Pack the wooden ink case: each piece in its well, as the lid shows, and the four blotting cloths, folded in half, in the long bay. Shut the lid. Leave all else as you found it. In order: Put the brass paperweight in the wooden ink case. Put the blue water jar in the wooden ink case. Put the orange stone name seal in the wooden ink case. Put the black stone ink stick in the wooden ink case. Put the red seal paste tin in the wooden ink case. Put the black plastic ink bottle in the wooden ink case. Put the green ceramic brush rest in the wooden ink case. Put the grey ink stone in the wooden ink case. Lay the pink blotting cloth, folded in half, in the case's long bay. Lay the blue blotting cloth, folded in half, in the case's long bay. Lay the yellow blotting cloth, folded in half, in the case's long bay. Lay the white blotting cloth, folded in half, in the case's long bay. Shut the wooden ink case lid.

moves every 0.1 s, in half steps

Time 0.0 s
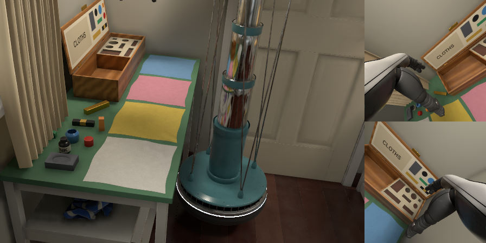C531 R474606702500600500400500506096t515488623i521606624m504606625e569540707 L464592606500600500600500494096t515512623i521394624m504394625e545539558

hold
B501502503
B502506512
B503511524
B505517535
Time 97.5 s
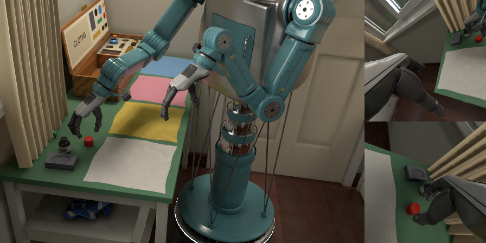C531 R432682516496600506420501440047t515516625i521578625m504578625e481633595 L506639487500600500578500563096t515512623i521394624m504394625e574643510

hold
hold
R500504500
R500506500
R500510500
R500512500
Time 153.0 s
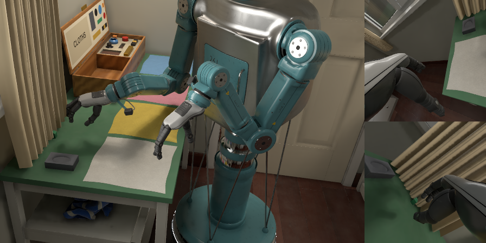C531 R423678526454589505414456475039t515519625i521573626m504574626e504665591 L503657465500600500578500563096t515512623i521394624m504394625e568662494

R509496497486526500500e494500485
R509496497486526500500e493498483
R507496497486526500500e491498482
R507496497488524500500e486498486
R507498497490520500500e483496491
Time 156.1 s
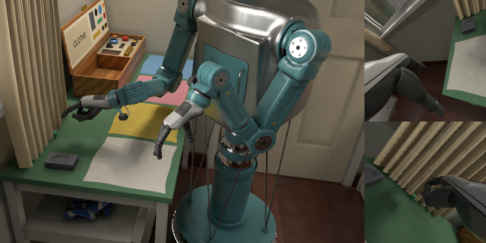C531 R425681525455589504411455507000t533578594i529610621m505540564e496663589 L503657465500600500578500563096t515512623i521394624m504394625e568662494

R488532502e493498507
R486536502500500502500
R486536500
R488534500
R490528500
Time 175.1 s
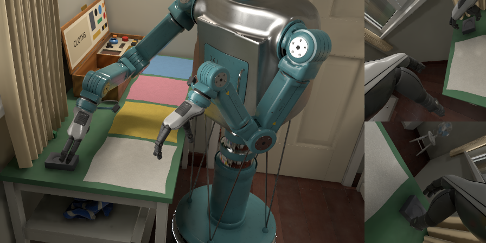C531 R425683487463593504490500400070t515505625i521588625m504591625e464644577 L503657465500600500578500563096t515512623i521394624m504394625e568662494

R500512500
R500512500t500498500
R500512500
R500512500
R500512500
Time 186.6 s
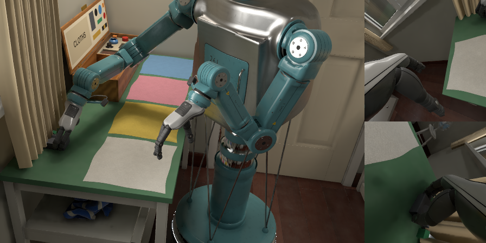C531 R411692512463593505488501401050t517513625i521578625m505578625e462642598 L504657465500600500578500563096t515512623i521394624m504394625e568662494

R500500500500500500500
hold
R500500502
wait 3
R500498502
R501498504
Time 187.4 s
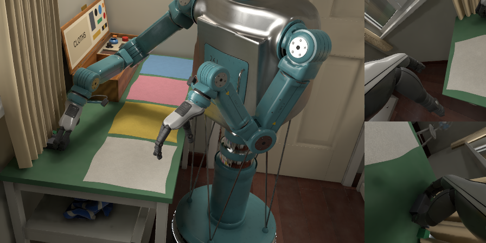C531 R411692513463593505488501401050t516513625i521578625m505578625e462642598 L503657465500600500578500563096t515512623i521394624m504394625e568662494

R501498506500500502500
R501498508
R501498506
R501498506
R503498507
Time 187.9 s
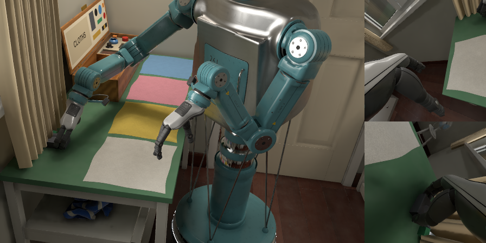C531 R412691514462592505488500401050t515513625i521578625m505578625e462642600 L503657465500600500578500563096t515512623i521394624m504394625e568662494

R503498509
R503498507
R501500508
R501500508500502500500
R501500508
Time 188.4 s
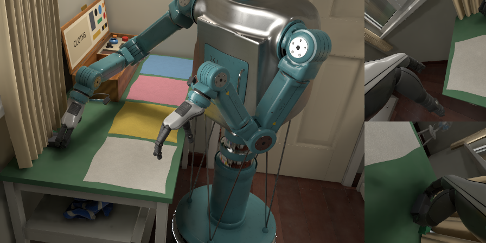C531 R412691516462593504488500401050t513514624i521578625m505579625e462642602 L503657465500600500578500563096t515512623i521394624m504394625e568662494

R500500510
R500500510
R500500512t506532493m499486497
R500500512
R500500512
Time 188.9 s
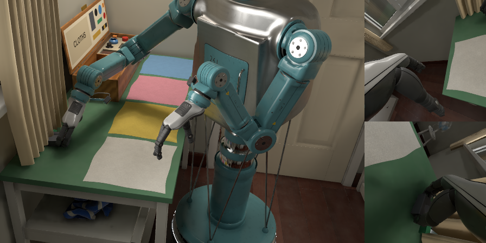C531 R413691517462593504489499401050t512514624i522578625m505580625e463642604 L503657465500600500578500563096t515512623i521394624m504394625e568662494

R500500512t508532493
R500502512
R500502512
R500500510t509532492i499479495
hold
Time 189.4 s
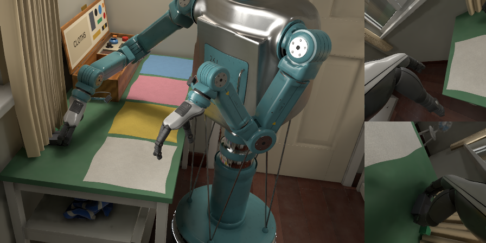C531 R413691519462593504489499401050t512514624i522578625m505580625e463642606 L503657465500600500578500563096t515512623i521394624m504394625e568662494

R499500506
hold
hold
Rt509532492
hold
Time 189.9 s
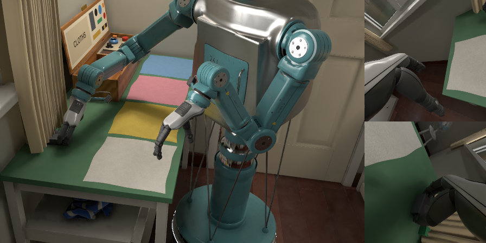C531 R413691519462593504489500401050t514514624i522578625m505580625e463642606 L503657465500600500578500563096t515512623i521394624m504394625e568662494

R501500504
R505500505
R510500504
R510500502
R510502502
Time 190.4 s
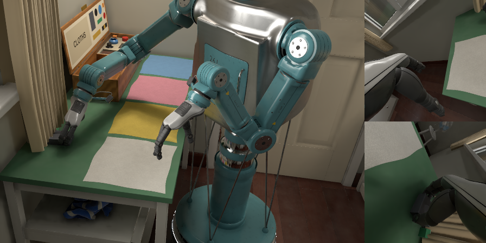C531 R414691519462592504489500401050t515514624i522578625m505580625e463642606 L503657465500600500578500563096t515512623i521394624m504394625e568662494

R512502502
R512500502
R512500502
R512500502
R512500502502504498500
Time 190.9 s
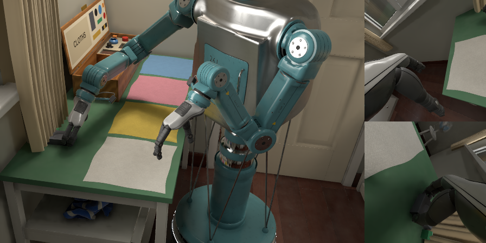C531 R417691519462592504488500401050t515514624i522578625m504579625e464643607 L503657465500600500578500563096t515512623i521394624m504394625e568662494

R512500502
hold
hold
hold
R502500498500502500500
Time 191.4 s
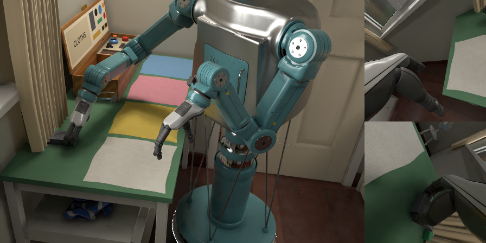C531 R418691519463593505488501401050t516514624i522578625m504579625e465643607 L503657465500600500578500563096t515512623i521394624m504394625e568662494

R505500493
R510500487
R513498482498502500500
R520498477
R524498475
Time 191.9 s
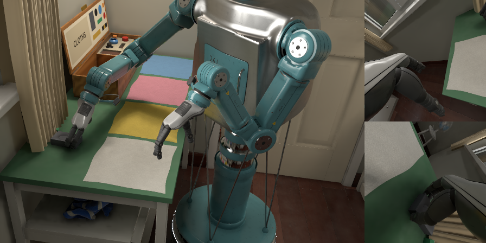C531 R421691515463593505487500401049t521513625i521578625m504577625e465645604 L503657465500600500578500563096t515512623i521394624m504394625e568662494

R526498474t500533492m500490497
R522498473
R517498470t498532492
R511498467
R508498465
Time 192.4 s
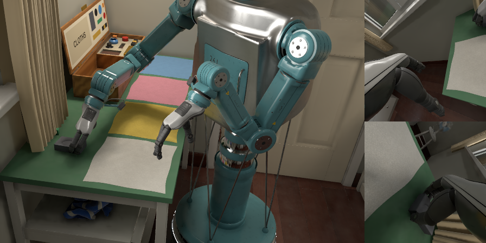C531 R426691507463593505487500401049t520513625i521578625m504578625e467647598 L503657465500600500578500563096t515512623i521394624m504394625e568662494

R506498464
R504498464t498532492
R504498464
R503498466
R504498464
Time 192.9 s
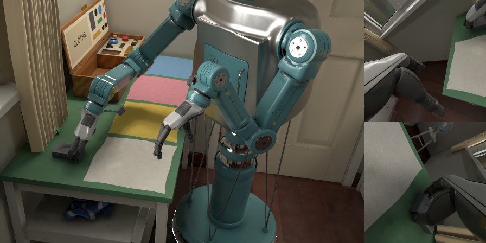C531 R427691499463593505487500401050t518513625i521578625m504578625e467648589 L503657465500600500578500563096t515512623i521394624m504394625e568662494

R506498464
R505498466
R505500470t499533492m501489497
R502502476
R500502484
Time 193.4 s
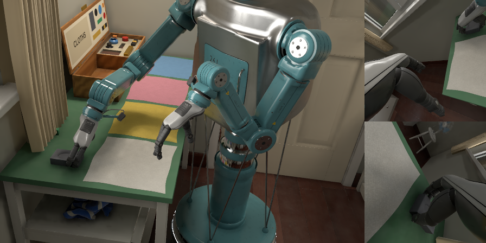C531 R428691490463593505487500401050t516513624i521578625m504578625e468648581 L503657465500600500578500563096t515512623i521394624m504394625e568662494

R500502490
hold
R500500500
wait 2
R500502500t500517498i500489499m500494499
Rt501500500i500499500m500499500
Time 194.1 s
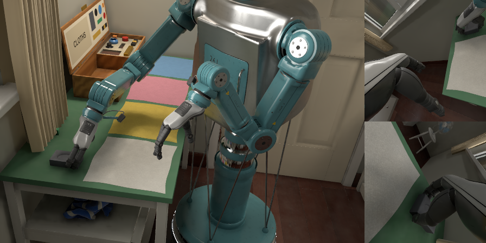C531 R428692489463593505487500401050t515513625i521578625m504579625e468648580 L503657465500600500578500563096t515512623i521394624m504394625e568662494

Rt500499500i500501500m500501500
Rt500499500i500502500m500502500
Rt500499500i500502500m500502500
Rt500498500i500503500m500503500
Rt500492500i500508500m500508500
Rt500494500i500507500m500507500
Rt500497500i500504500m500504500
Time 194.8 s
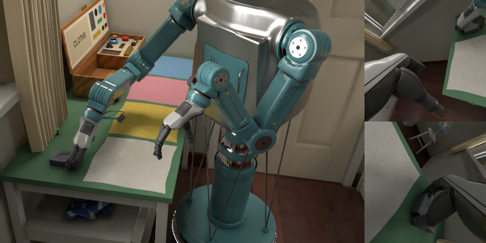C531 R428692489463593505487500401066t515505625i521587625m504587625e468648580 L503657465500600500578500563096t515512623i521394624m504394625e568662494

hold
Rt500501500
hold
Rt500501500
hold
R500496500
R502490502
R502482502
R504474503
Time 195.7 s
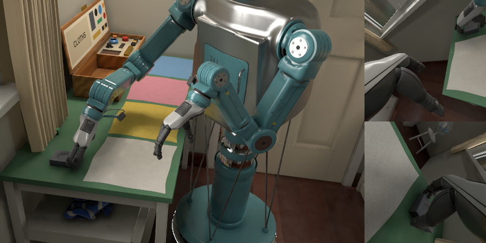C531 R428690490463593505487500401066t515506625i521587625m504587625e468648580 L503657465500600500578500563096t515512623i521394624m504394625e568662494

R504466503
R505460505
R505456505
R507454505
R505458505
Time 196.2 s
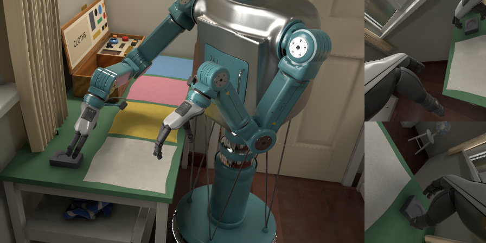C531 R429681491462593505487500401066t515506625i521587625m504587625e466646582 L503657465500600500578500563096t515512623i521394624m504394625e568662494

R505466505
R503474505
R502482502
R502490500
hold
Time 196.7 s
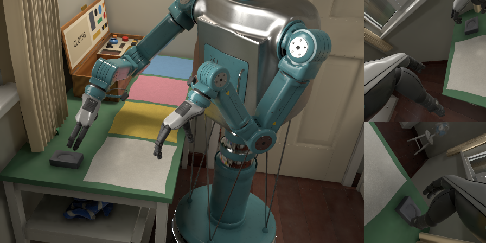C531 R430673492463593505487500401066t515506625i521587625m504587625e464645582 L503657465500600500578500563096t515512623i521394624m504394625e568662494

R500498500
hold
hold
R495502505
R488502512502500502500
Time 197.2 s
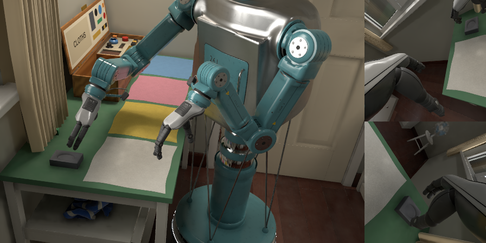C531 R430673492463593505487500401066t515506625i521587625m504587625e464645582 L503657465500600500578500563096t515512623i521394624m504394625e568662494

R479504521501500506500
R471506528501500508500
R464506535501500508500
R457508540501500508500
R457508544502500510500
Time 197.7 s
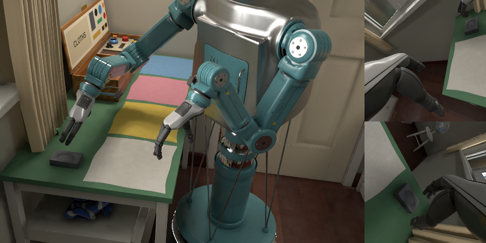C531 R422674500457590505487500401066t515506625i521587625m504587625e462644589 L503657465500600500578500563096t515512623i521394624m504394625e568662494

R457508544502498510500
R457506542502498510500
R457508542502500510500
R462508537500500510500
R469506530501500508500
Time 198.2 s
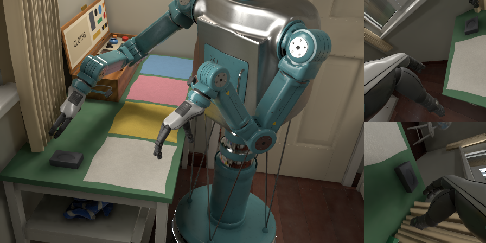C531 R410676511448585506488500401066t515506625i521587625m504587625e461642598 L503657465500600500578500563096t515512623i521394624m504394625e568662494

R479504521
R486502514
R495500507500500502500
hold
R500500500
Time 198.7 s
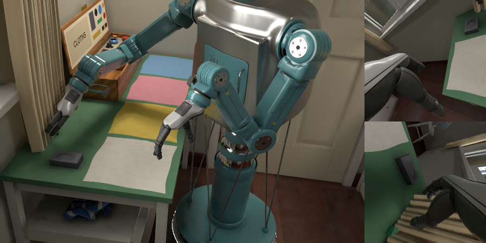C531 R407677514446584507488500401066t515506625i521587625m504587625e461641601 L503657465500600500578500563096t515512623i521394624m504394625e568662494

hold
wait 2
R496500499
R494500499
R494500499
R496500499
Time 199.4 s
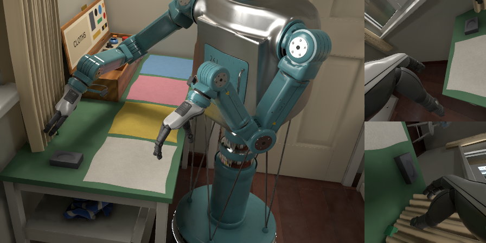C531 R406677514446584507488500401066t515506625i521587625m504587625e460641601 L503657465500600500578500563096t515512623i521394624m504394625e568662494

R496500499
R496500499
R496500501
R496500501
R494500501
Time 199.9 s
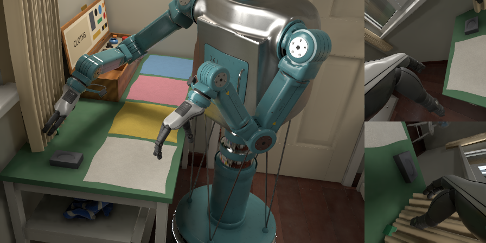C531 R405677514446584507488500401066t515506625i521587625m504587625e460640600 L503657465500600500578500563096t515512623i521394624m504394625e568662494

R494500499
R494500499
hold
R494498501
hold
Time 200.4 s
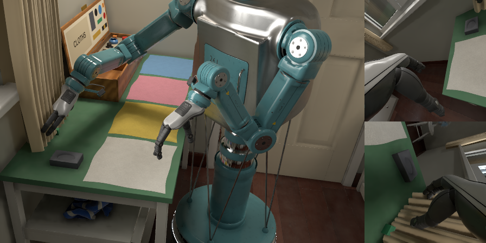C531 R404677514446584507488500401066t515506625i521587625m505587625e460640600 L503657465500600500578500563096t515512623i521394624m504394625e568662494

R496500499
R500500500m499501500
hold
hold
Rm499501500
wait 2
R498500498
R499500494
R498500490
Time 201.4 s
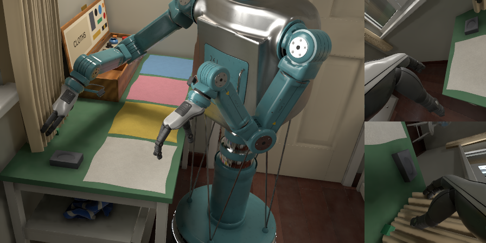C531 R404677513446584507488500401066t515506625i521587625m504587625e460640599 L503657465500600500578500563096t515512623i521394624m504394625e568662494

R498500490
R498500490m499502501
R498500490
R498500490
R498500490
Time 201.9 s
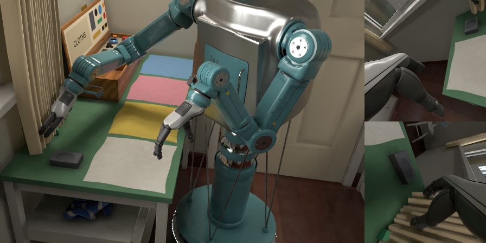C531 R403676510446584506488500401067t515506625i521587625m504588626e459640597 L503657465500600500578500563096t515512623i521394624m504394625e568662494

R498500490
R498500490m499500500
R498502490
R498502490
R498500490
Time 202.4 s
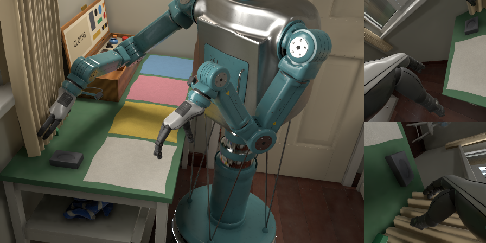C531 R403676508446584506488500401066t515506625i521587625m504588626e459640594 L504657465500600500578500563096t515512623i521394624m504394625e568662494

R498500490m499500499
R498500490
R498500490
R498500490m500502500
R498500490
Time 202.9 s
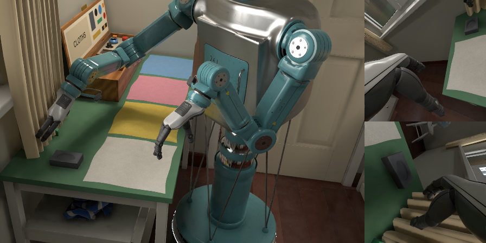C531 R403677505446584507488500401066t515506625i521587625m504587625e459640591 L503657465500600500578500563096t515512623i521394624m504394625e568662494

R498500490
R498500490
R498500490
R498500488m500501501
R500500490
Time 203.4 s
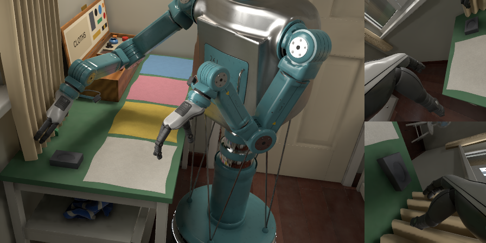C531 R402676502446584507488500401066t515506625i521587625m504588625e459640588 L503657465500600500578500563096t515512623i521394624m504394625e568662494

hold
hold
R510500502
R522498501
R536496504
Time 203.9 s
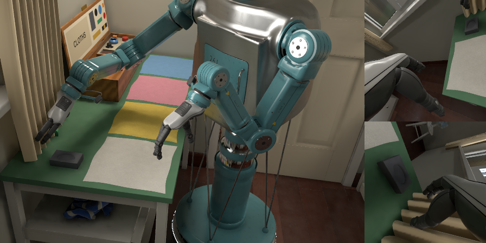C531 R404676502446584507488500401067t515506625i521587625m504588626e459641588 L503657465500600500578500563096t515512623i521394624m504394625e568662494

R541494506500502500500m500499500
R537498512494510499500
R526500514488520500500
R518502517484526500500
R513502518484528500500
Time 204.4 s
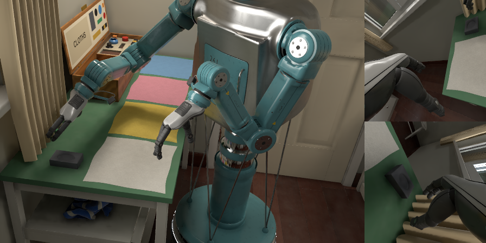C531 R412676505447585507476493403066t515506625i521587625m504587626e465646593 L503657465500600500578500563096t515512623i521394624m504394625e568662494

R511504520484528501500
R511504520484528501500
R511504520484528500500
R511502518484528500500
R511502518484528501500
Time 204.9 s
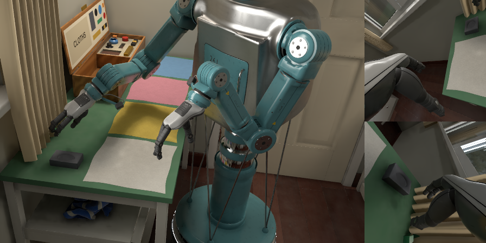C531 R415676510449586507454480413066t515506625i521587625m504587626e474653595 L503657465500600500578500563096t515512623i521394624m504394625e568662494

R511504520484528501500
R511504520484528500500
R511504520484528500500
R511502520484528501500
R511504518484528501500
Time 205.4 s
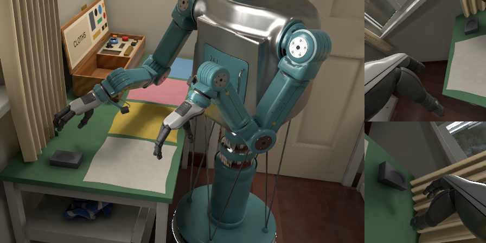C531 R418677515451587507434468432066t515506625i521587625m504587626e485659595 L503657465500600500578500563096t515512623i521394624m504394625e568662494

R511504518484528500500
R511504520486528500500
R511504520486528500500
R511504520484526501500
R511502520484526501500e529508494
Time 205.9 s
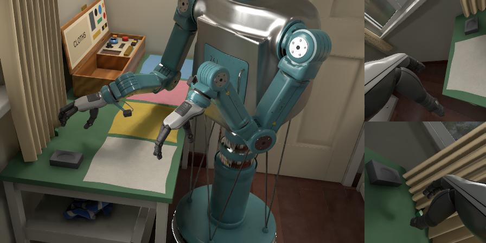C531 R421678520453588505419459458066t515506625i521587625m504587626e495663592 L503657465500600500578500563096t515512623i521394624m504394625e568662494

R511504520484528500500e516504499
R511504518484528500500e508502501
R511504520484528500500e501500504
R511504520484528500500e501500504
R511504518486526500500e509502497
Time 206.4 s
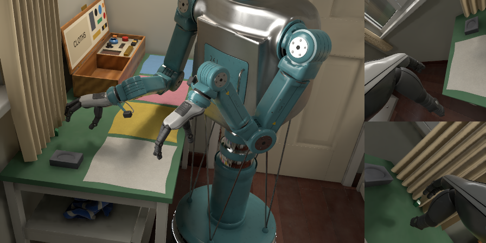C531 R424679526454589504412455487066t515506625i521587625m504587626e498663593 L503657465500600500578500563096t515512623i521394624m504394625e568662494

R510502516488524500500e504502499
R508502513490520500500e496500501
R505502509492514501500e495498503
R503502505494508499500
R502500502498504500500
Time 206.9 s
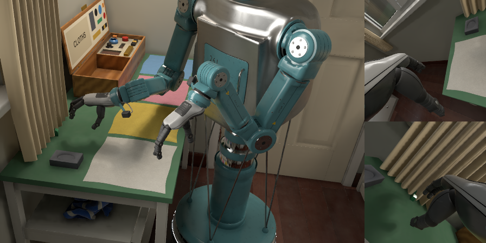C531 R426680529455589503411455505066t515506625i521587625m504587626e498663593 L503657465500600500578500563096t515512623i521394624m504394625e568662494

hold
hold
Ri500501500
Rt516507501i500510499m500504500
Rt543532494i502527493m500515500
Rt555557478i504544482m500539495
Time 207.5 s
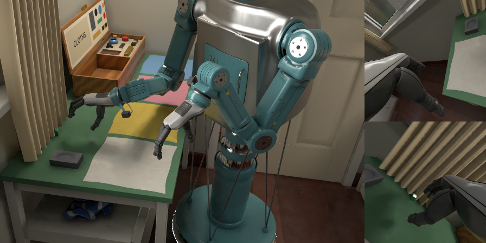C531 R426680529455589503411455505066t532513626i522598624m504592626e498663593 L503657465500600500578500563096t515512623i521394624m504394625e568662494

Rt539574460i504540479m500556481
Rt501572454i503527481m500549477
Rt486547468i502514487
Rt484525482i501505496m501507494
Rt495505497i501497503m501494506
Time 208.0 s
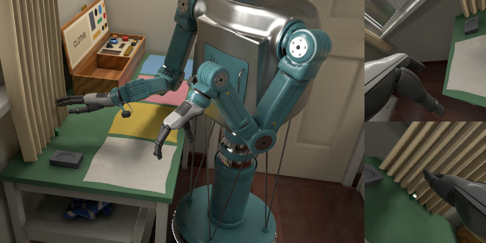C531 R426680529455589503411455505031t561600576i526641600m504651604e498663593 L503657465500600500578500563096t515512623i521394624m504394625e568662494

Rt494494509i501486512m500450522
Rt489485517i503483514m500402501
Rt479480517i502479514m501401460
Rt478485511i502485509m502437442
Rt484490504i500489506
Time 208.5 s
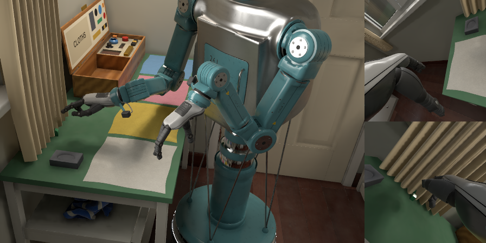C531 R426680529455589503411455505000t540584594i529618618m506542583e498663593 L503657465500600500578500563096t515512623i521394624m504394625e568662494

Rt493496500i500492504
Rt498497499m500500493
Rt500497501m500501495
R498506502t500498501i500499500
R494512501
